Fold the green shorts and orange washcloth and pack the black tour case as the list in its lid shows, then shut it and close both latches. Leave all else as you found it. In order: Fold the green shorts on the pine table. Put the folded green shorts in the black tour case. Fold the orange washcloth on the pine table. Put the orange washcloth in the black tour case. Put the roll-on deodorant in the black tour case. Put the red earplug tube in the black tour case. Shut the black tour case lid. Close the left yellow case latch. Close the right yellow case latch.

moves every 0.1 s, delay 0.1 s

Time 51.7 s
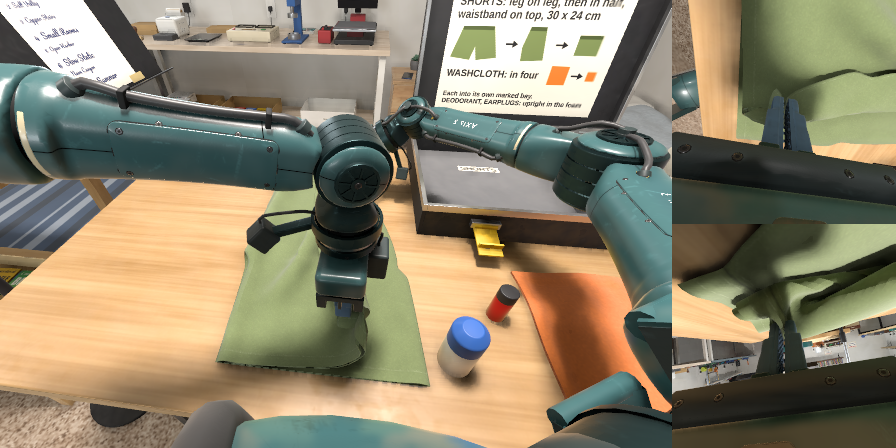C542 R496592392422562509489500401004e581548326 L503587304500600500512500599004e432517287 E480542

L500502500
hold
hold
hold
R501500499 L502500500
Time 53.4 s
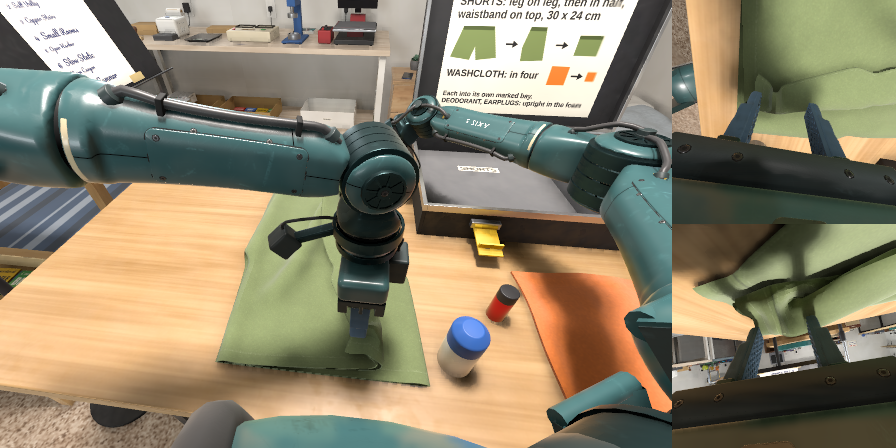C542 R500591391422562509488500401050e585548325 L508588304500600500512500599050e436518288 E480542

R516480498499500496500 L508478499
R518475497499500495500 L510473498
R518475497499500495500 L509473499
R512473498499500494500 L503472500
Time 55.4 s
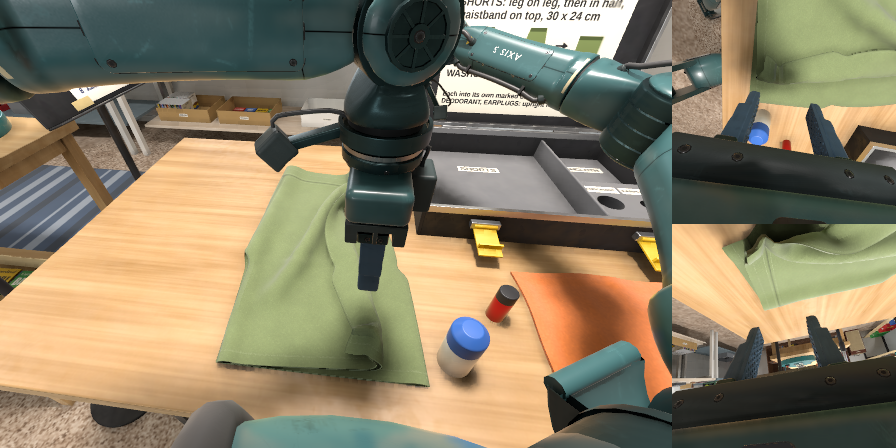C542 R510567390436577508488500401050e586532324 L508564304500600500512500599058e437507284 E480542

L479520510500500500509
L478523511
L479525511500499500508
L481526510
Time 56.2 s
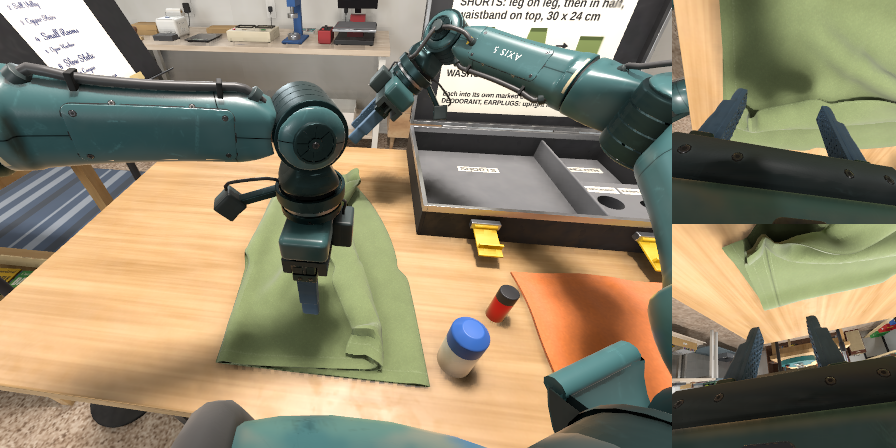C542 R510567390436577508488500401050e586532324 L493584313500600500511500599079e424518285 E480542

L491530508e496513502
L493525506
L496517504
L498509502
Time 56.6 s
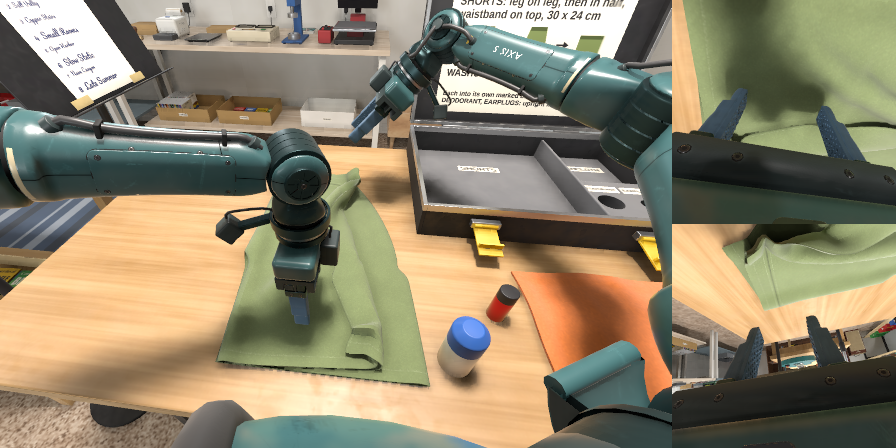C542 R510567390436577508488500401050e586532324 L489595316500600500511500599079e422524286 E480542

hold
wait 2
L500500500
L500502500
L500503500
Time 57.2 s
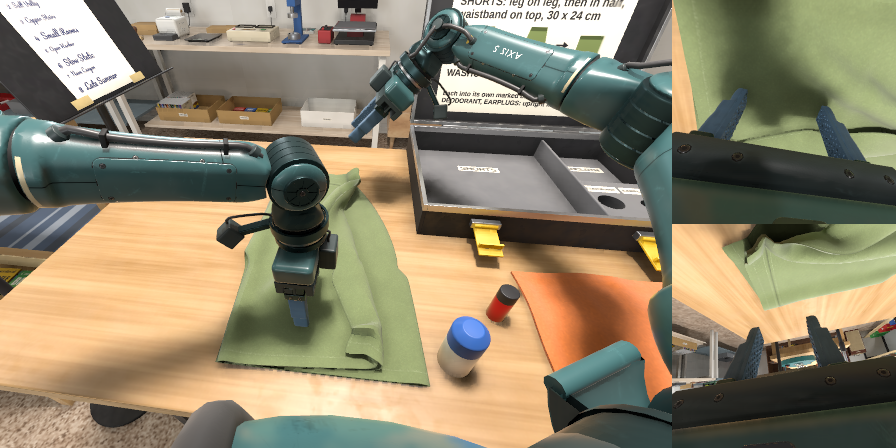C542 R510567390436577508488500401050e586532324 L489597316500600501511499599079e422525287 E480542

L500504500
L500503500
L500503500
L501503500
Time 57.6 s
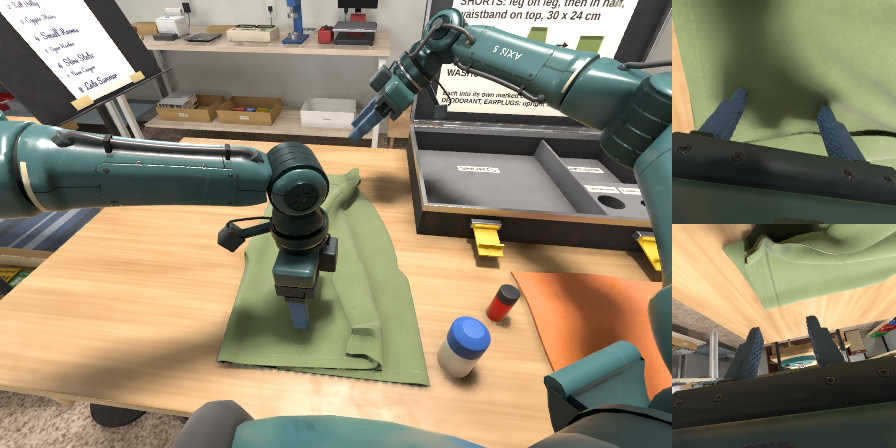C542 R510567390436577508488500401050e586532324 L489598316500600501511499599079e422526287 E480542

L501504500
L500504500
L499504500
L500504500
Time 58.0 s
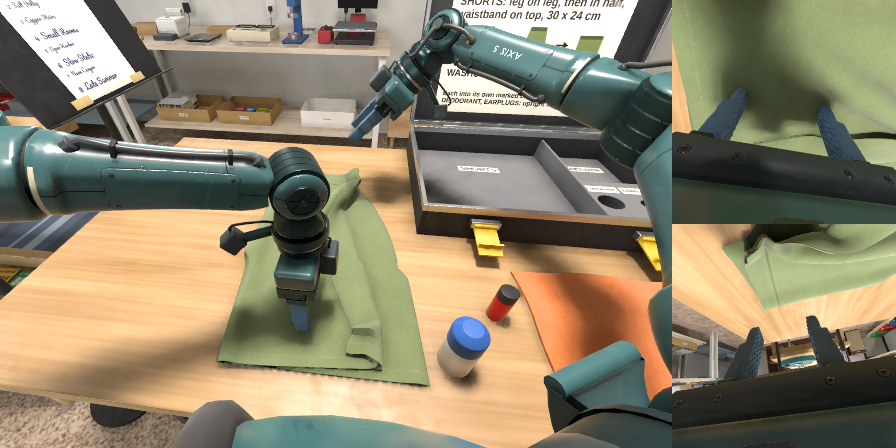C542 R510567390436577508488500401050e586532324 L489600316500600501511499599079e423527287 E480542

L500504500
L500500500
hold
hold
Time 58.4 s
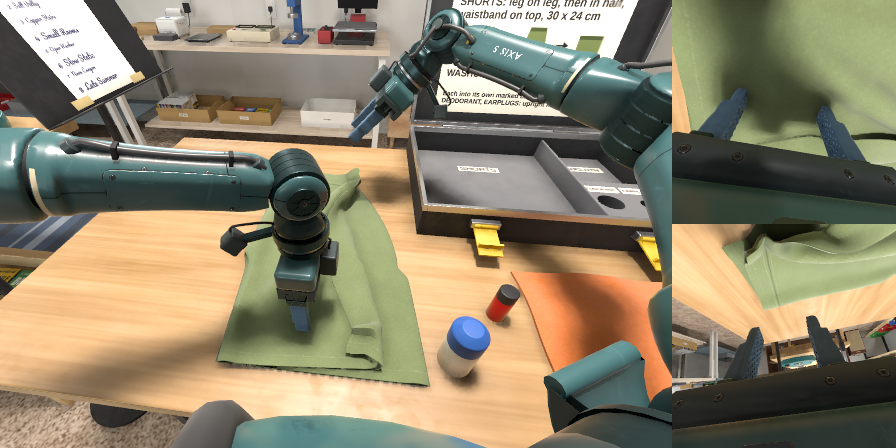C542 R510567390436577508488500401050e586532324 L489600316500600501511499599079e423527287 E480542

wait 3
L500499500
L502498500
L505499499
L508500499
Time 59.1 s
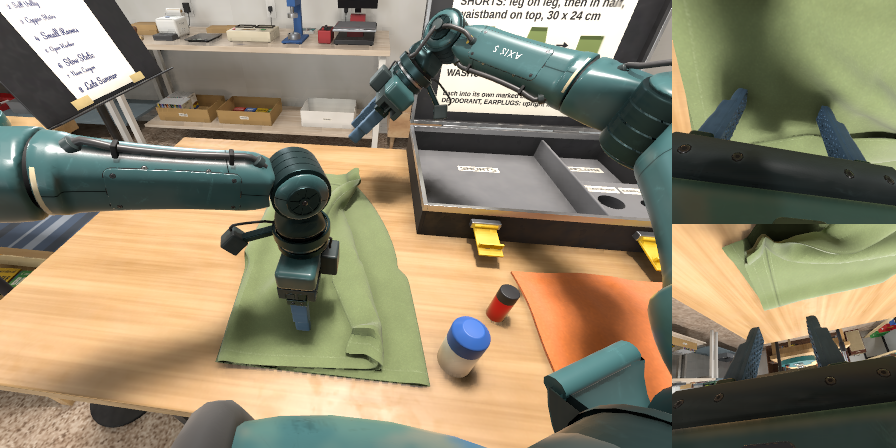C542 R510567390436577508488500401050e586532324 L490600316500600501511499599079e423527287 E480542

L512500499
L515500498
L515500498
L515500498
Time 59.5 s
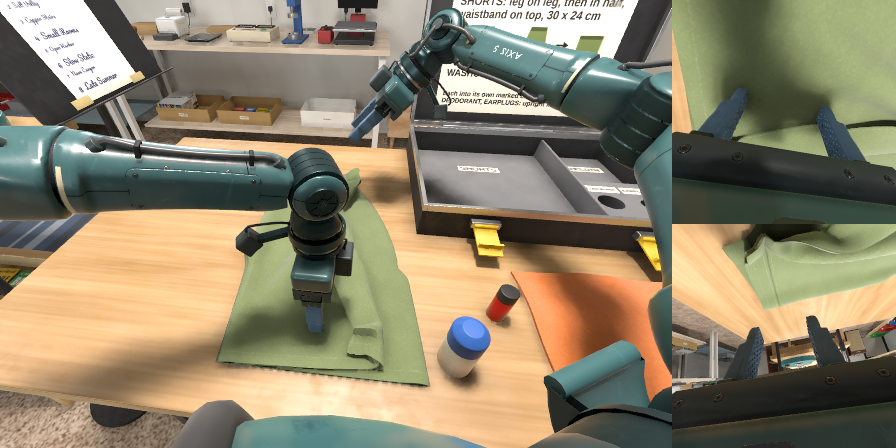C542 R510567390436577508488500401050e586532324 L495600315499600501511500599079e427527288 E480542

L515500498
L516500498
L515500498
L515500498
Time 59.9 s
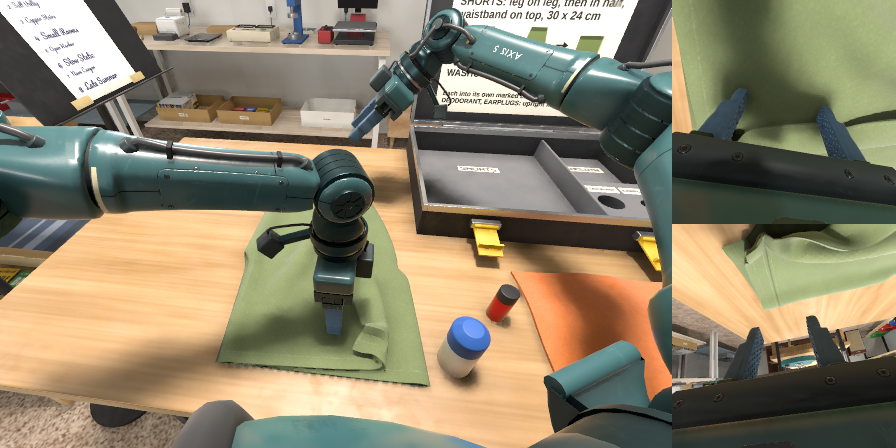C542 R510567390436577508488500401050e586532324 L501600315500600501511499599079e432528290 E480542

L515500498
L515500498
L515500498
L515500498
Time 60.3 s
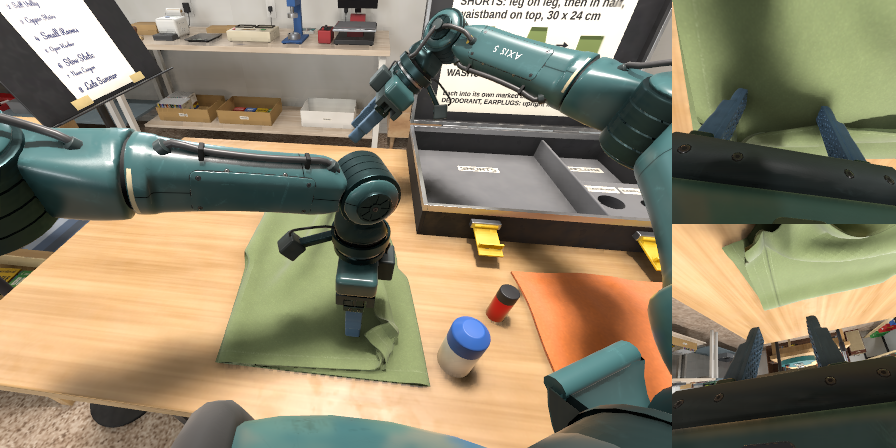C542 R510567390436577508488500401050e586532324 L509600314499600501511500599079e439529291 E480542

L515500498
L514500498
L509500499
hold
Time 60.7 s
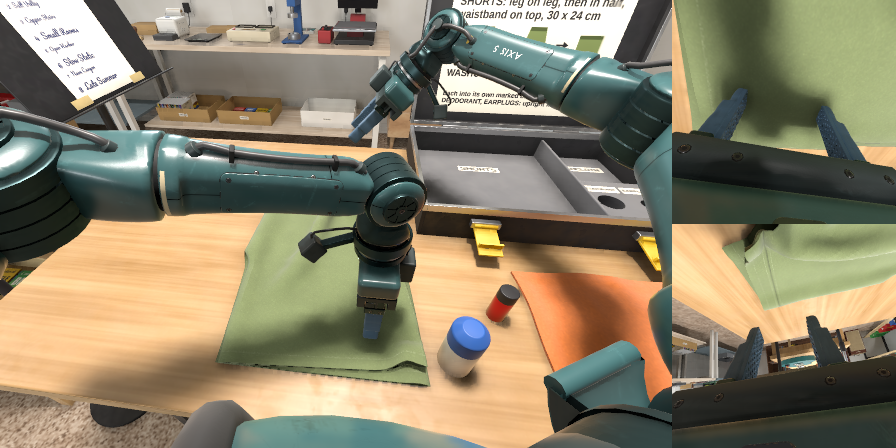C542 R510567390436577508488500401050e586532324 L514600313499600501511500599079e444529291 E480542

hold
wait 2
R503499495501498498500 L500496500e500495499
R507498490502496496500 L500492500500500500497e500493499
R511497483503494494500 L500486500500500500496e499493499
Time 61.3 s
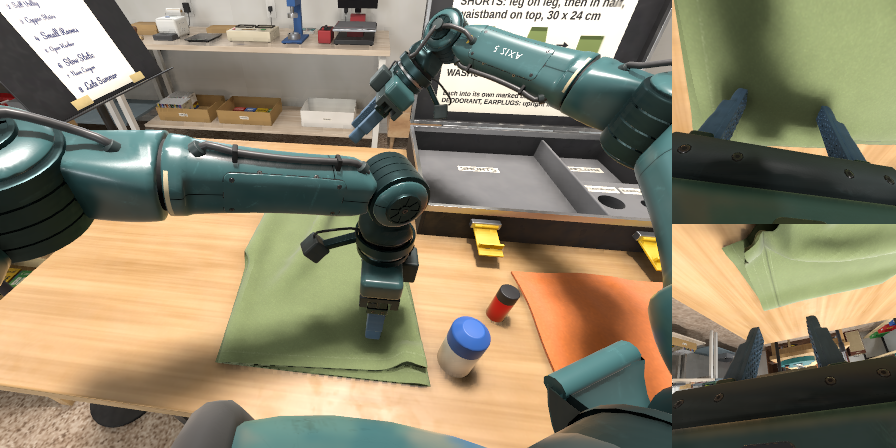C542 R510567389437577507489501401050e586532323 L514599313500600501511500599079e444528291 E480542

R515496478504492492500 L499483500e498490498
R516496475505491491500 L498481500
R516496476505490491500 L498481501
R515497477505490491500 L498483501499501500500
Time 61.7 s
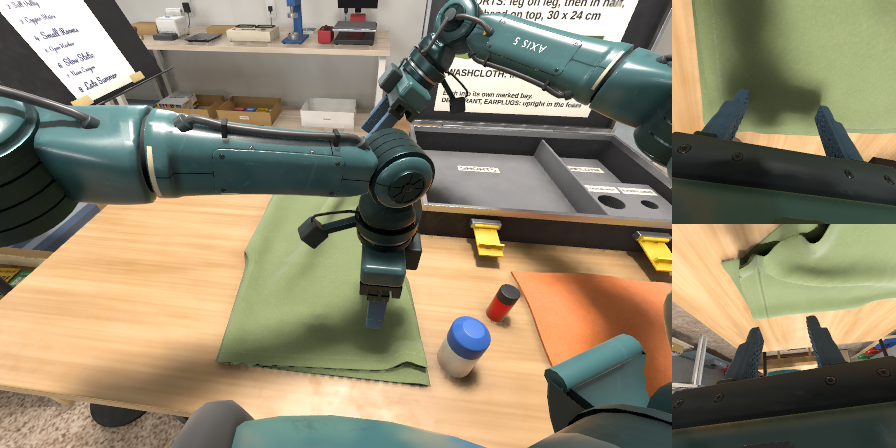C542 R516565381445583506500507400050e593530320 L514592313500600501511499599075e444524290 E480542

R515497479504490491500 L499485500
R514497481504490492500 L498488500500500500500
R512498482504490493505 L498490500500499500497
R511498483504489494500 L496492500500498500500
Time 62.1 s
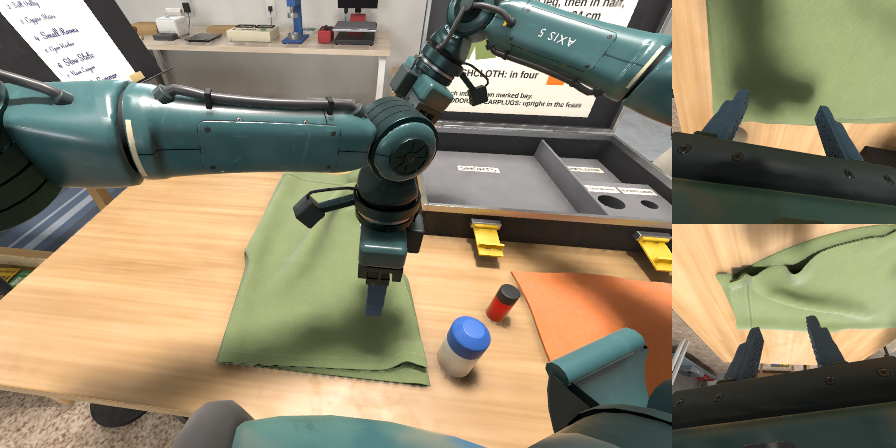C542 R522564371455589505517513402050e598528316 L513586313500600500512500599075e442522290 E480542

R511498483503487496506 L495493500500497500500
R510498483502486497500 L493494500500496500500
R510498483502486497503 L491494499500496500500
R510498484502487497500 L489495499500496500500
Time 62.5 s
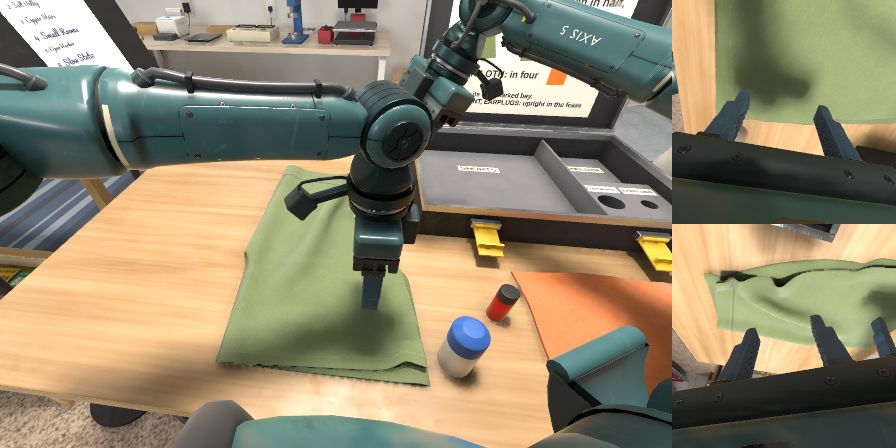C542 R527563364460592502535517408058e602528313 L511582313500600500507500600072e440520289 E480542

R510498484502487497504 L487495499500496500497
R510498484503487497500 L485494498500496500500
R510498485503487497504 L483494498500496500500
R510499485502487497500e506498494 L481495497500497500500
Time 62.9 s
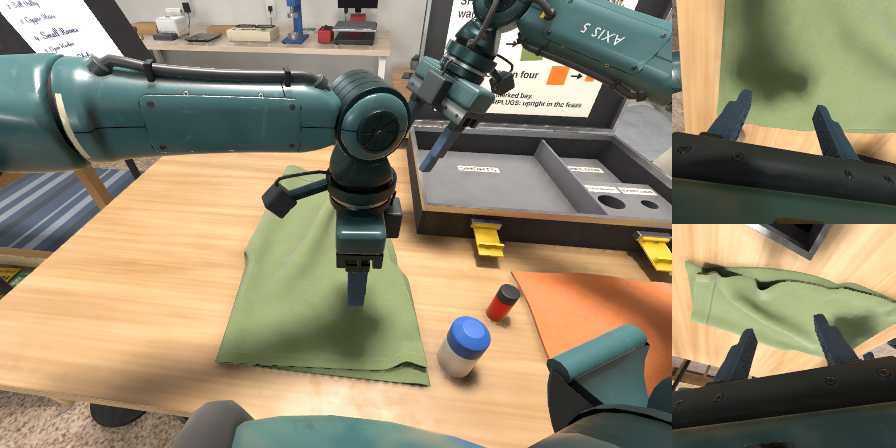C542 R531562357465593498553518417065e605529310 L505580312500600500501500600069e435518288 E480542

R510499485502486497503e505496494 L479495497499497500500
R510499485502486497500e506500494 L477495497499496500500
R510498485503487497504e506501494 L476495497500496500497
R510499486503487497500 L474495497500496500500
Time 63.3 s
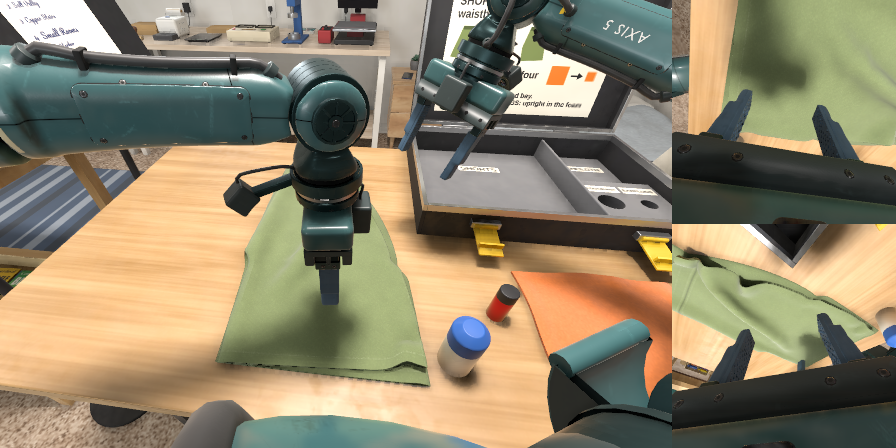C542 R536561351469595495569518430072e608529308 L497578311501600500496500600069e426517286 E480542

R509499486502487497503 L472496496500496501500
R508499487502487497500 L470496496500496501500
R509498488502487497504 L469496496500496500497e473495486
R509498488503487497500 L467496496500497500500
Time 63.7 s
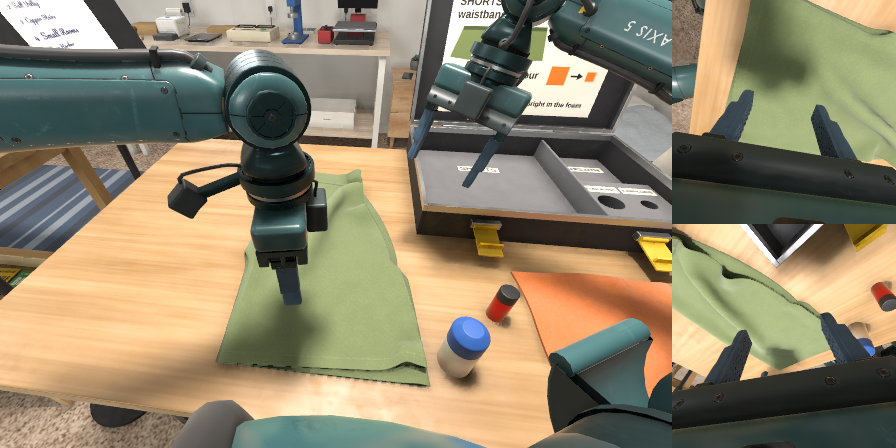C542 R540561345475597493582518446079e610529305 L485576309500600500490500600066e415516281 E480542

R508499488503487497504 L466497495500497500500
R508500488502486497500 L463497495499496500500
R508499489502486496503 L462497495499496501500
R508499490503487497500 L461497495500496501500
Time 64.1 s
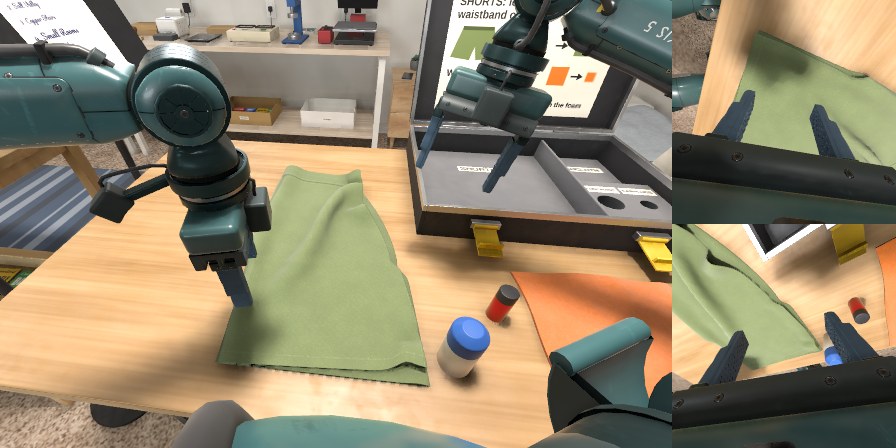C542 R543560340481598493592516464087e612530303 L470575307501600500485500599063e402515274 E480542

R507499490503487497504 L459497494500496500497
R507499490502487497500 L457497494500496500500
R506499491502487497503 L456498494500496500500e473501469
R507500492502487497500 L455498493500497501500e475502468
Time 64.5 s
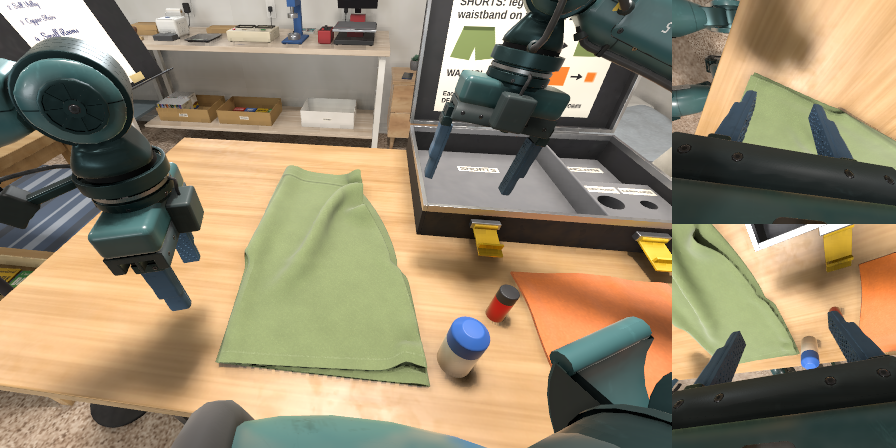C542 R546560335487599493598512484094e613530302 L452573305501600500479500598060e390517263 E480542

R507500492503487497504 L454498493500497501500
R506499493503487497500 L452499493499496500500
R505499494502487497504 L451499494499496500496
R504500495502487497500 L448499494500496501500
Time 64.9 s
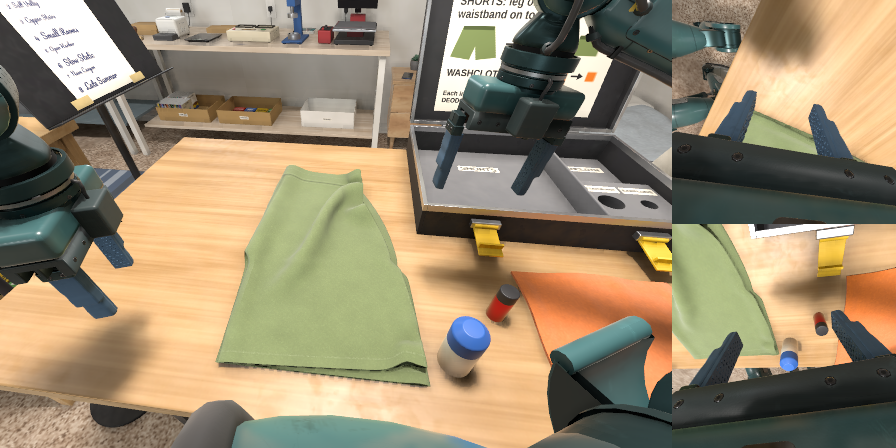C542 R549559332492600495600508504101e614531300 L433572301501600500474500597060e379519249 E480542

R504500496503487497503 L448499493500496501496
R504500496503486497500 L447499492500496500500e487508466
R504500497502487497500 L448499493500496500500e490507469
R503500498502490497500 L458499494e494506478
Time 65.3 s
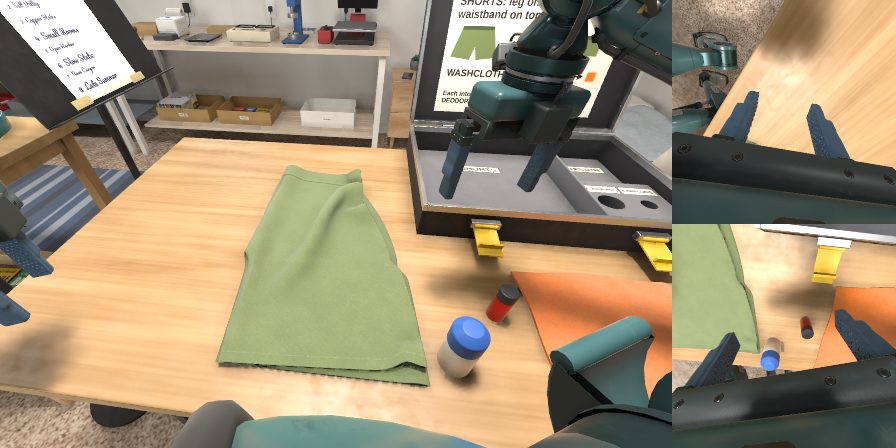C542 R551559330497600498597503524108e615531300 L410572298501600500468500595056e372524234 E480542

R502500499501493498500 L470500496500498501500
L485500498
R500500500500499500500
hold
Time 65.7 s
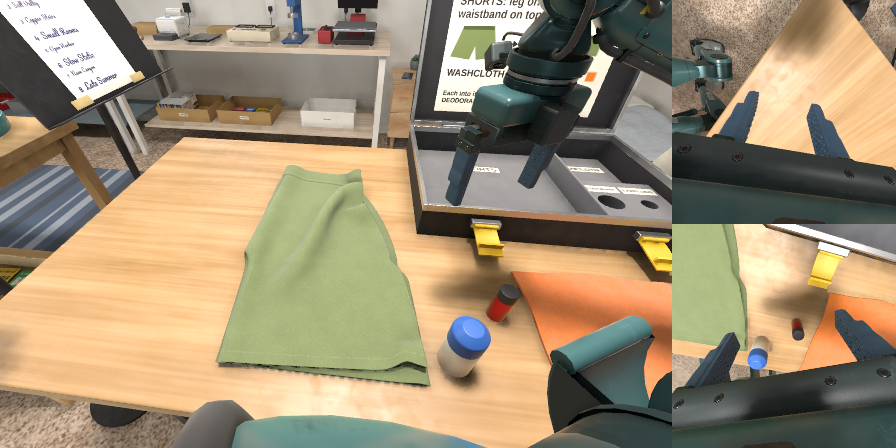C542 R552559329500600499594500534108e615531300 L397572296501600500465500594056e370526226 E480542

hold
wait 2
B500500495
B500499486
B500498475
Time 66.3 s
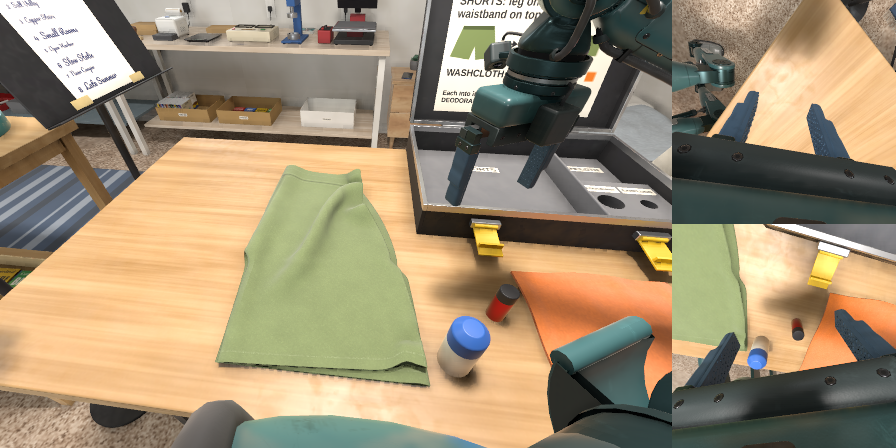C542 R552559329500600500594500535108e615531300 L397572296500600500465500594056e370526226 E480542

B500498465
B500498456
B500497448
B500496440
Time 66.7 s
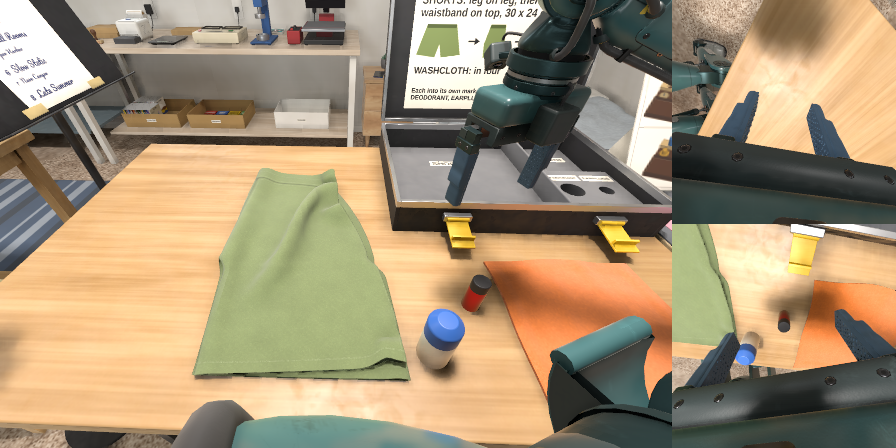C542 R552559329500600500594500535108e615531300 L397572296500600500465500594056e370526226 E480542

B500496434
B499496428
B499496424
B500495421
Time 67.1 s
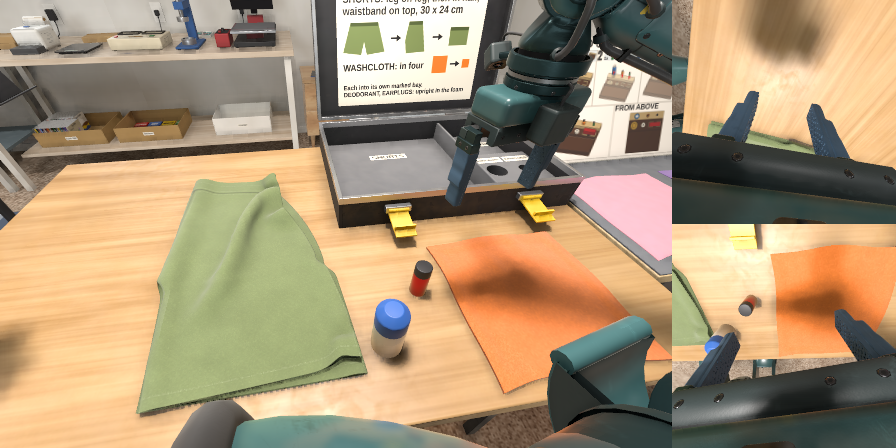C542 R552559329500600500594500535108e615531300 L397572296500600500465500594056e370526226 E480542

B500495419
B500495419
B499496420
B500496422
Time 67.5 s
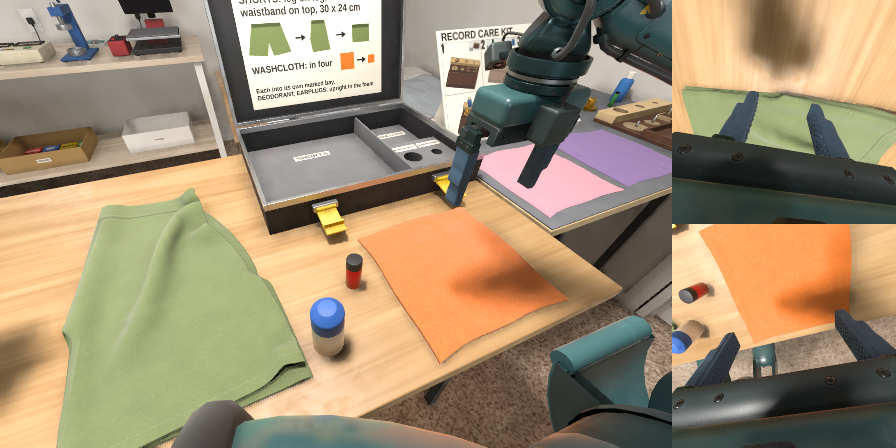C542 R552559329500600500594500535108e615531300 L397572296500600500465500594056e370526226 E480542

B500496426
L499500500 B500496430
B500496437
B500496443
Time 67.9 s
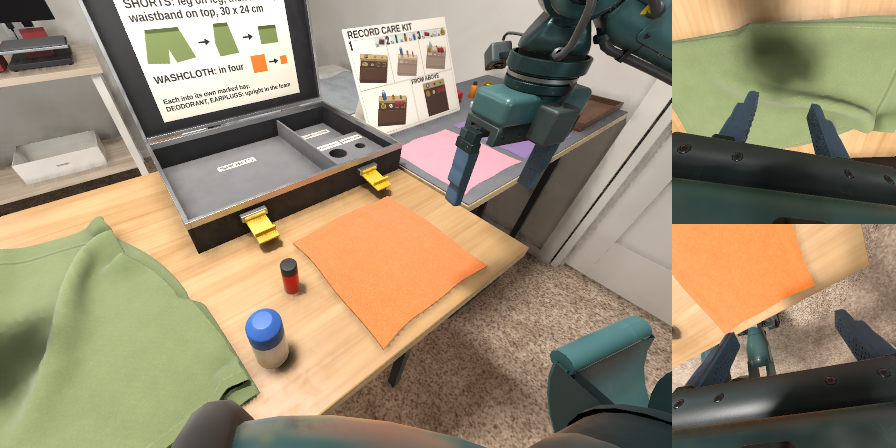C542 R552559329500600500594500535108e615531300 L396572296500600500465500594056e370526226 E480542

B500497452
B500498461
B500498470
R500500500 L500500500 B500499480
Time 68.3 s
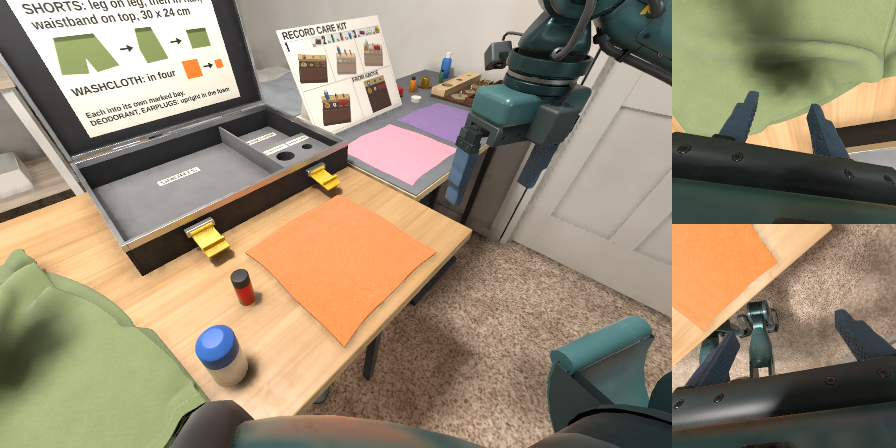C542 R552559329500600500594500535108e616531299 L396572296500600500465500594056e370526228 E480542

B500500491
hold
hold
hold
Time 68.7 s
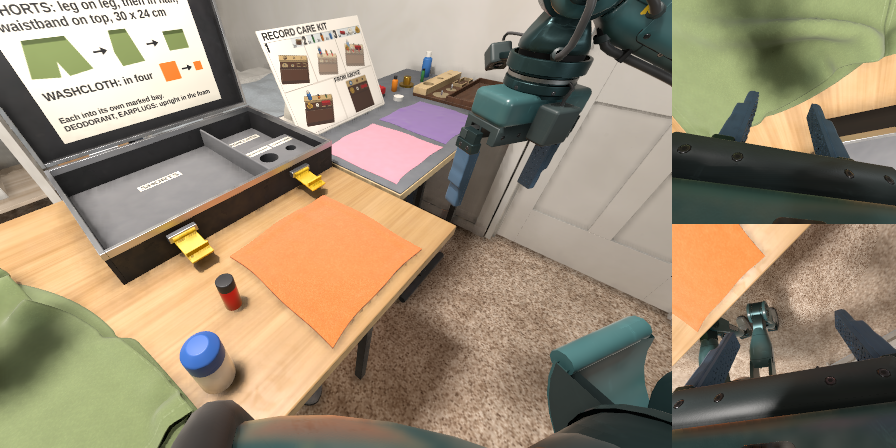C542 R552559329500600500594500535108e615531300 L396572296500600500465500594056e370526226 E480542

hold
L490500499500498500500
L478500499500495500500
L464501499500491500500
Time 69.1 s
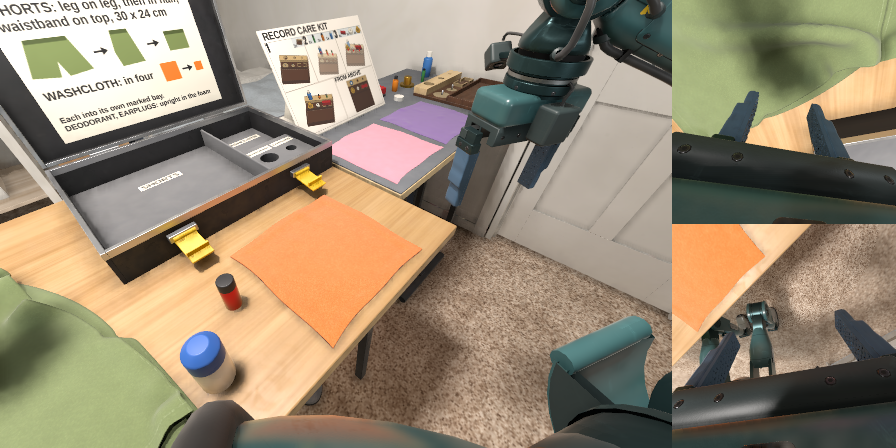C542 R552559329500600500594500535108e615531300 L393572296500600500463500593056e370526226 E480542

L455502500500488500500
L452504501500487500500
L455505502500487500500
L458506504500487501500
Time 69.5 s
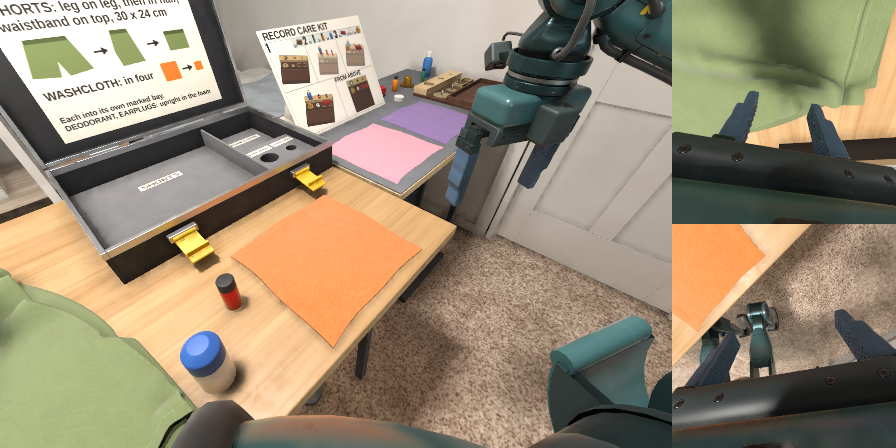C542 R552559329500600500594500535108e615531300 L375573296501600500448500585056e369529222 E480542

L462507506500487501500e501497506
L467508509500487501500e502496509
L471508512500488501500e502500514
L476511515500490500500
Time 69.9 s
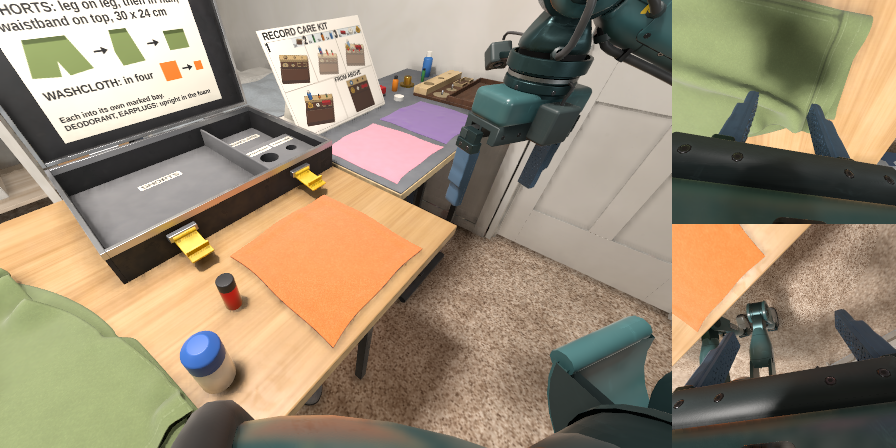C542 R552559329500600500594500535108e615531300 L359576299500600500432500574056e369528224 E480542

L479515516500493500500
L482524516
L484531517501499501500
L488528513
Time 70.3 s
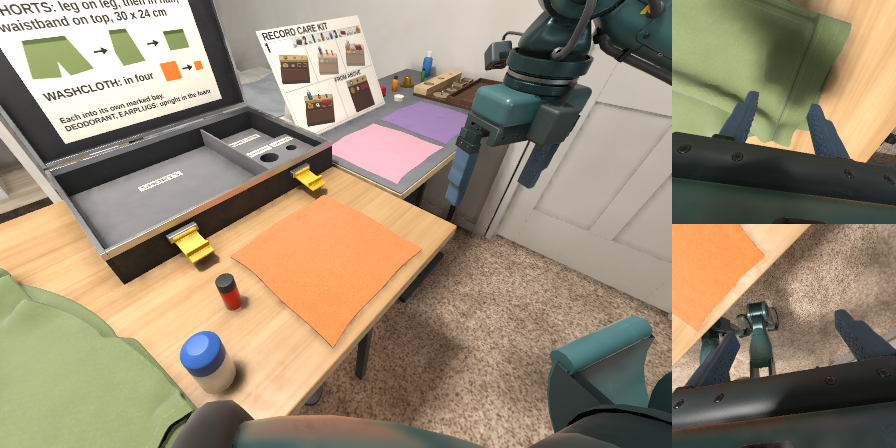C542 R552559329500600500594500535108e615531300 L350584305501600499426501568056e371530232 E480542

L492520509
L496511505
L499504502500500500500
hold
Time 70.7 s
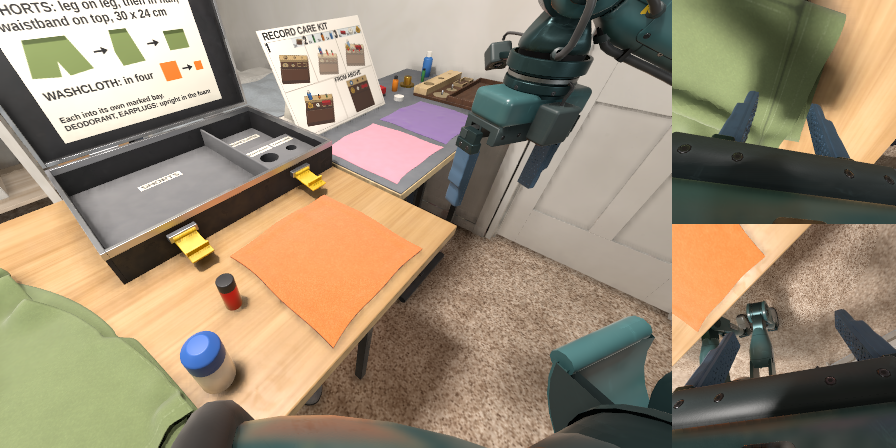C542 R552559329500600500594500535108e615531300 L347592309500600500426500567056e372534238 E480542

hold
E502500
E518499
E546496
E581494
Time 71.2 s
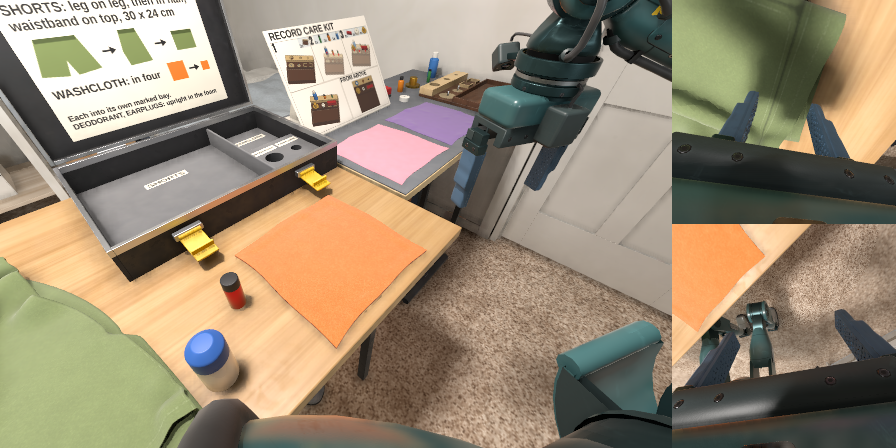C542 R555559328500600500595500531108e617531296 L350592314500600500428500570056e372534242 E482542

E611491
E629490
E630489
E615491
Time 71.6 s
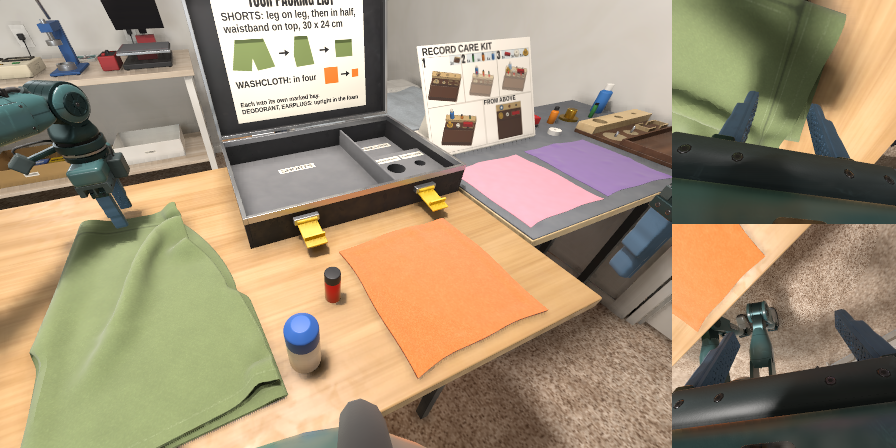C540 R593560293500600500599500486108e635532237 L404592372500600500467500594056e391535298 E508540

E587493
hold
hold
hold
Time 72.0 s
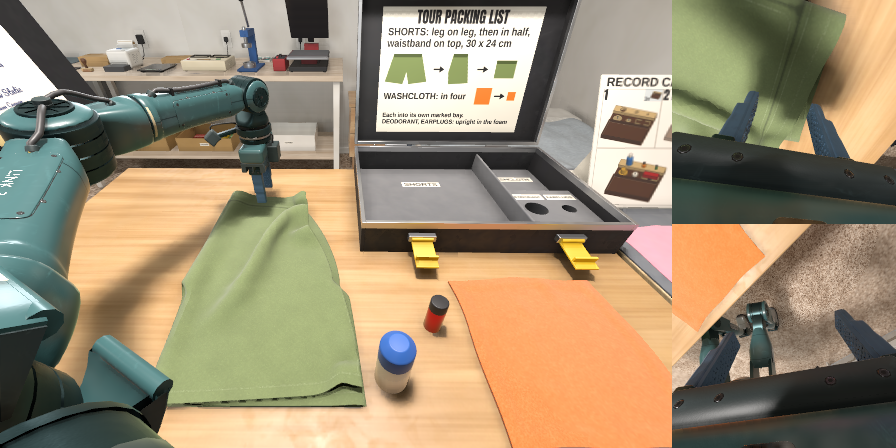C538 R610560256500600500588500452108e629532189 L460593397500600500502500600056e423535332 E529538

hold
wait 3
L500502500
L500505499499500500503
L500508499498500500500
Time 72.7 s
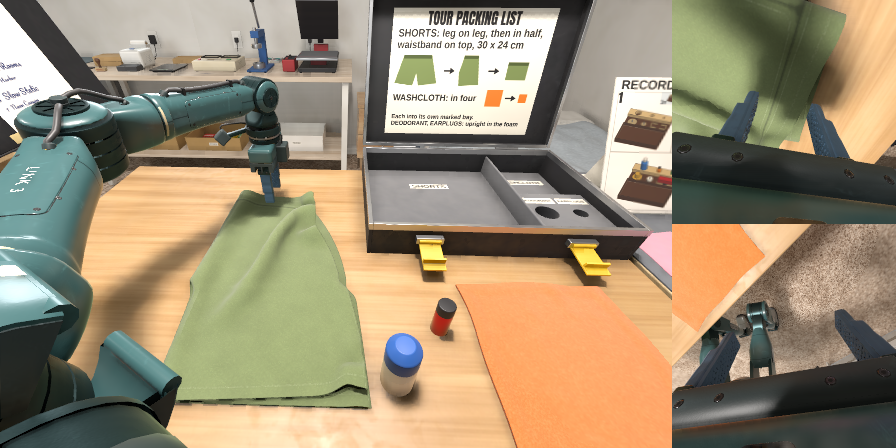C538 R610561254500600500587500450108e628532187 L463593397500600500504500600056e424536333 E530538

L500510499498500500500
L500511499498500500500
L500511498498500500503
L501509498498500500500
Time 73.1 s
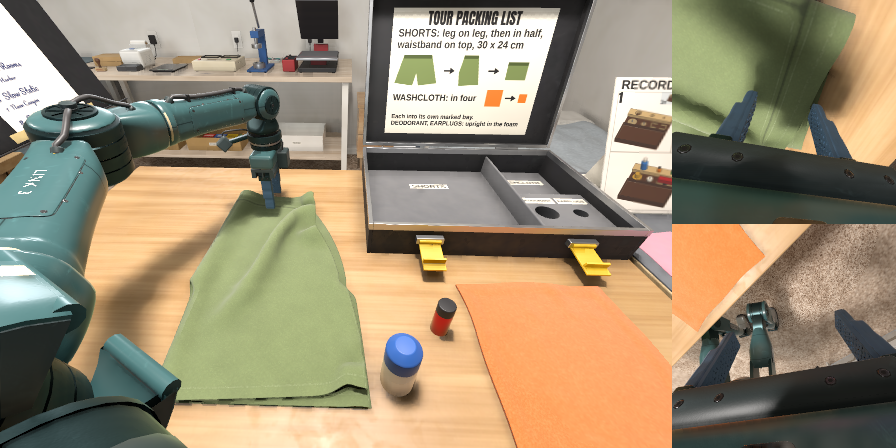C538 R610561254500600500587500450108e628532187 L462597397500600497504503600059e425537334 E530538

L501505499
L500502500
hold
hold
